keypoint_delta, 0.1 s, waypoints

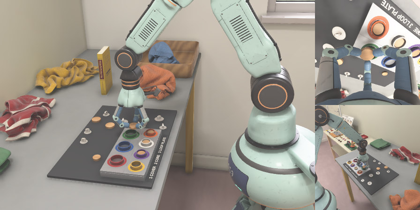R -99 572 1019, 0 100 1, -22 1 -98, 29, tips 0 -24 133, 19 11 132, -19 11 133. Base. Camera 633, -1 44 90, 100 3 0

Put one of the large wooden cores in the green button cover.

R490507489497500484502499511t500506497i494496497m507495496 B500499500
